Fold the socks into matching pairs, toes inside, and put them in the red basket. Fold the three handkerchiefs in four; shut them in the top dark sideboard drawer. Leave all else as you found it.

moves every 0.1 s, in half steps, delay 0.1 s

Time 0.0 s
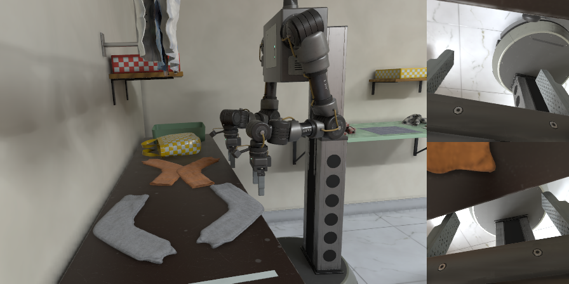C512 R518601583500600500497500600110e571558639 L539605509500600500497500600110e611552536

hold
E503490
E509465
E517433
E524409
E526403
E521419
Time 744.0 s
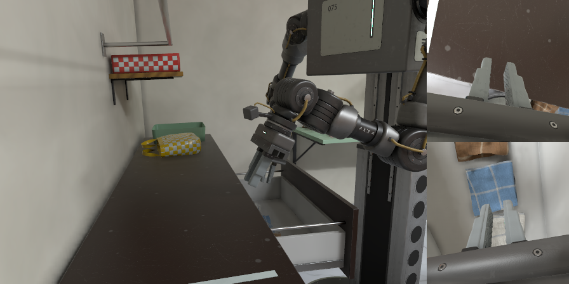C512 R548605527472594479406469488016e577526610 L520563409453588494479496598018e614548421

hold
R503504488501500498540
R506508474503500495540e488518479
R507512457502500492540
R507516448503500490500
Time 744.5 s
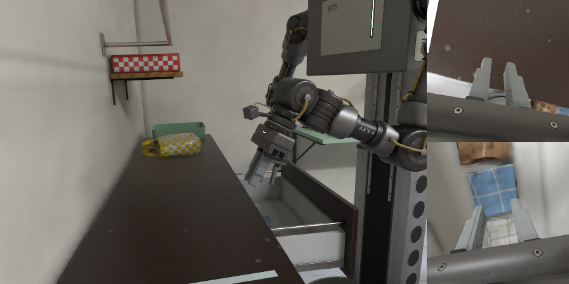C512 R548606523474595480405472487048e576529606 L520562409453588494479496598018e614548421

R512520443504500491500
R513524446504500491500
R514528449504500491500
R511530454503502490500
R511532459504502491500
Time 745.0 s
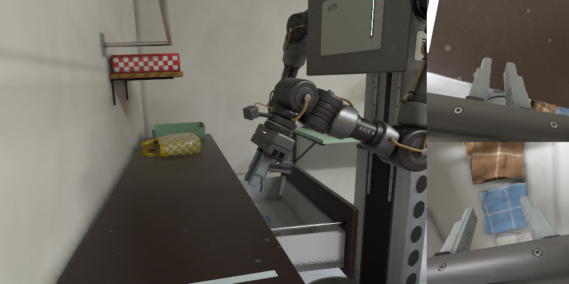C512 R551612511481597483403479487060e576538595 L520563409453588494479496598018e614548421

R510534460504500491500
R509538462504500491500
R511544463506500492500
R512548466506500492500
R511550468506500492500
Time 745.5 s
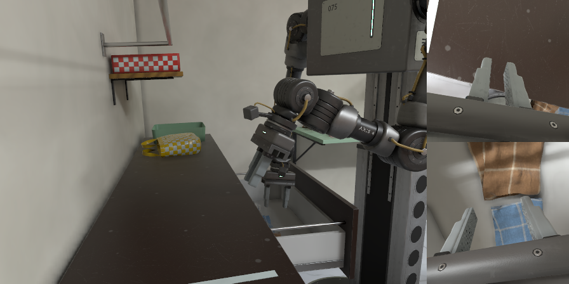C512 R554623500489599487402487487060e579547578 L520563409453588494479496598018e614548421

R511554472506502492500
R509556476505502494500
R508556484505500494500
R506556492505500494500
R503556495
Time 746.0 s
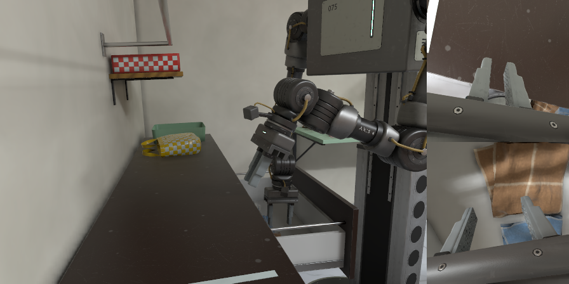C512 R556637495495600492401494487060e577550567 L520563408453588494479496598018e614548421

R501556498
R500546500
R500534500
R500518500
R500506500
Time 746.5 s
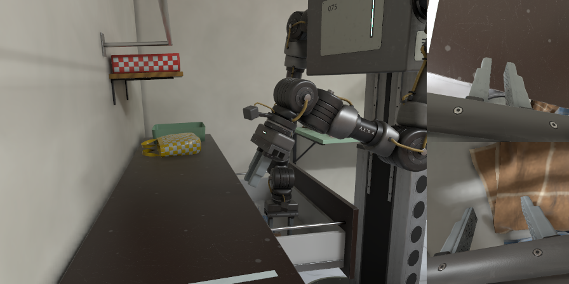C512 R556647495496600493401495487060e575551562 L520563408453588494479496598018e614548421

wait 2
R500502500
R500504500
R500508500
R500510500
R498510499
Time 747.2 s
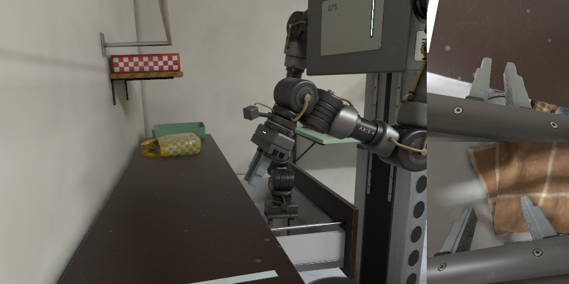C512 R556648495496600493401495487060e575551562 L520563409453588494479496598018e614548421

R500510500499500497500
R500510500
hold
R499504502
hold
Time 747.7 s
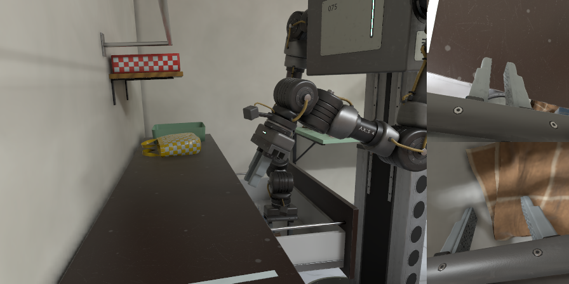C512 R556650495497600492401496487060e574551560 L520563409453588494479496598018e614548421

hold
hold
R500502500
R500504500
hold
hold
R500504500500500500497
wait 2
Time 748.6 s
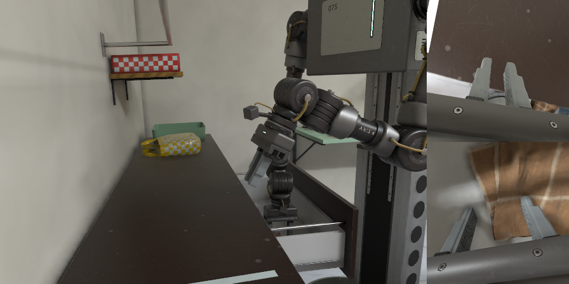C512 R556651495497600492401496487060e574551560 L520563409453588494479496598018e614548421

hold
R498504499499500502497
hold
R496504498499500502497
hold
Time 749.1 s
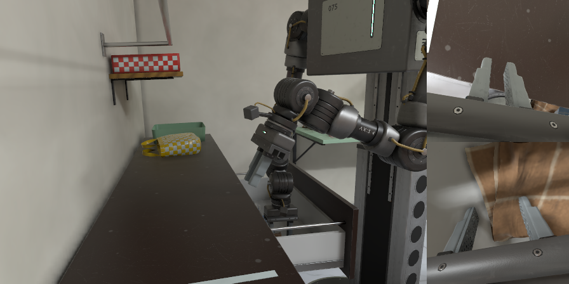C512 R556651495498600493401497487052e575551560 L520562409453588494479496598018e614548421

R496504498499500502497
hold
R498504499499500502497
hold
R497504501499500502497
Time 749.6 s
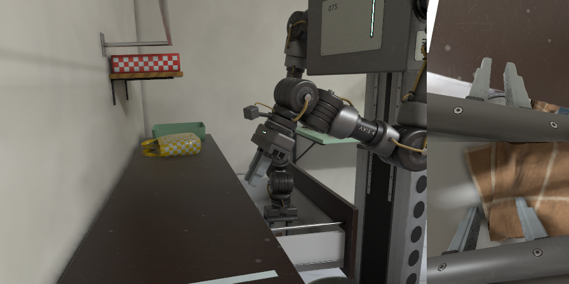C512 R556651495497600493401496487047e574551560 L520563409453588494479496598018e614548421

hold
R497504501499500502497
hold
R497504501500500500497
hold
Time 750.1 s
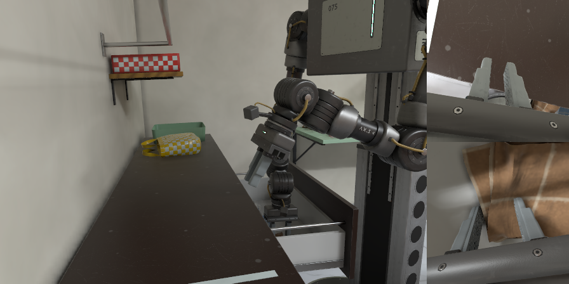C512 R556651495497600492401496487040e574551560 L520562408453588494479496598018e614548421

R498504499500500500497
hold
R502502501500500500497
hold
R502504501500500500497
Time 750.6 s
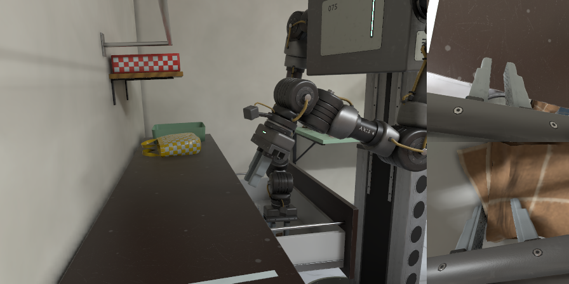C512 R555651495497600492401496487034e574551560 L520563409453588494479496598018e614548421

hold
R502504501500500500497
hold
R502504501501500498497
hold
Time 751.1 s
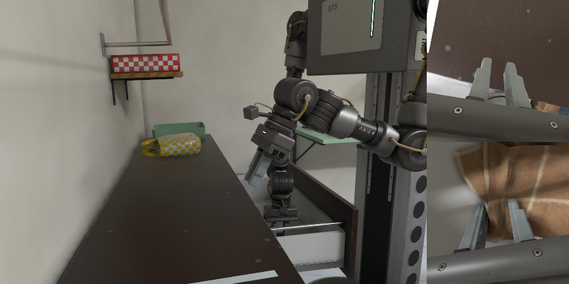C512 R555651495496600492401495487026e574551560 L520563408453588494479496598018e614548421

R504504502500500500497
hold
R504504502501498498497
hold
R502504501499500497497
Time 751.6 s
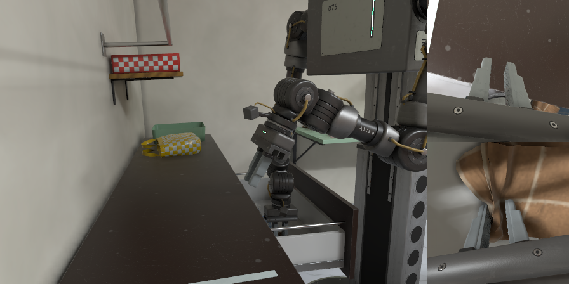C512 R555651495496600493401495487021e574551560 L520563409453588494479496598018e614548421

hold
R502504501500500500497
hold
R502504501500500500497
hold
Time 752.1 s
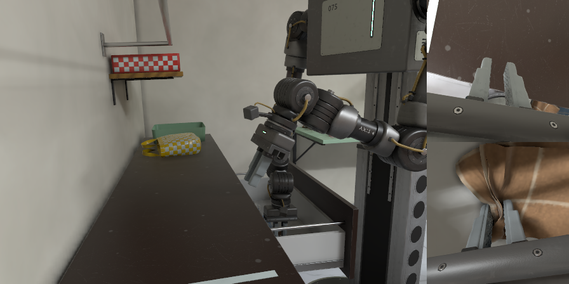C512 R555651495496600492401495487014e574551560 L520563409453588494479496598018e614548421

R504504502501500498497
hold
R504504502501498498497
hold
R501504503500500500497
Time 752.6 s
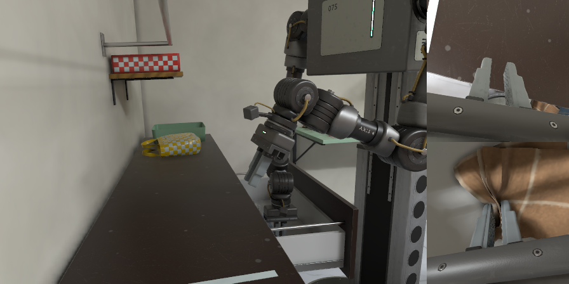C512 R555650495496600493401495487010e574551560 L520563408453588494479496598018e614548421

hold
hold
hold
R501504503501500498497
hold
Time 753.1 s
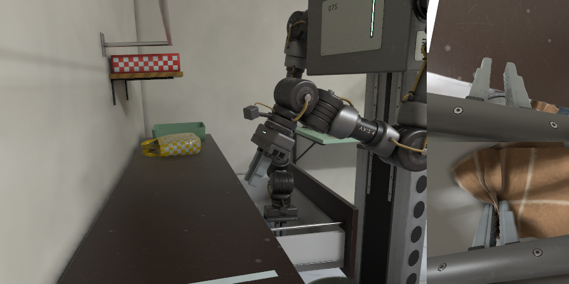C512 R556650495496600493401495487004e574551560 L520563408453588494479496598018e614548421

hold
hold
R497498501499500502500
R493490501498500504504
R489480499499500506500
R487472498498500508500
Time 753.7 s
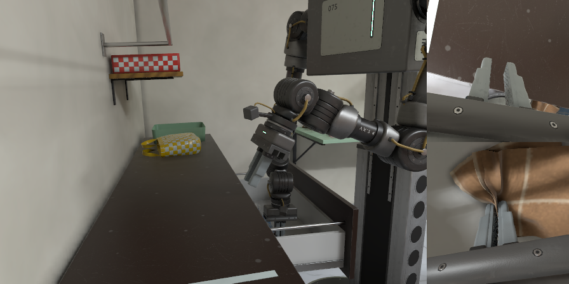C512 R554649495495600492401494487004e574551561 L520563408453588494479496598018e614548421

R486466498498500508500
R483466498500500509500
R484466497499500511500
R484466497499500511500
R483466498497500510500
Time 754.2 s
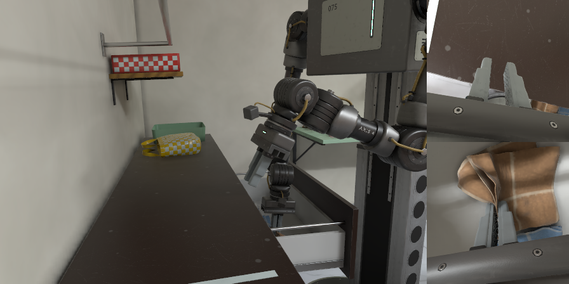C512 R551641494487599491402486487004e572549566 L520563408453588494479496598018e614548421

R484464497497498510500
R483466498497498510500
R484466497497500510500
R484466497496500509500
R486464498496500509500
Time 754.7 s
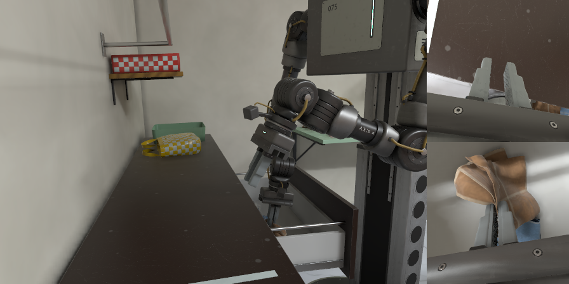C512 R547632494479597489403478487004e568547571 L520563409453588494479496598018e614548421

R485464499497500510500
R485466499497500510500
R486466498497500510500
R486466498497500510500
R489472499498500508500
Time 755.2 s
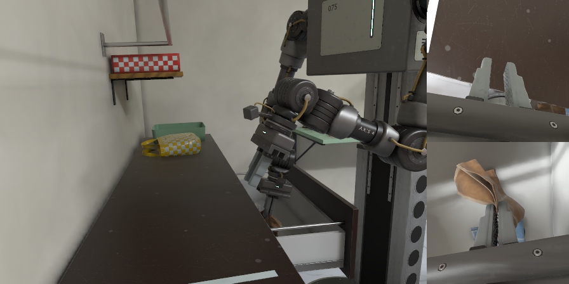C512 R543624493472595487405470488004e563545574 L520563409453588494479496598018e614548421

R491480500497498505500
R496488500
R498494499499500502500
hold
hold
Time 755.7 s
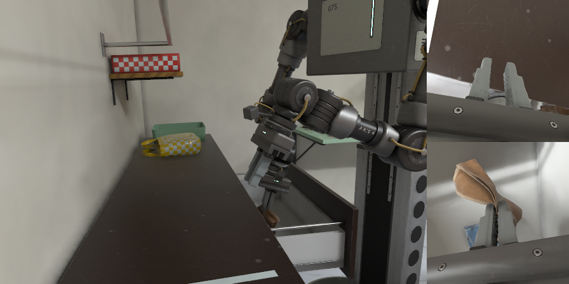C512 R542620493468594485407466488004e559544575 L520563409453588494479496598018e614548421

hold
hold
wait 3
R503484499499500502500
R503466499497498505500
R504444497497498507500
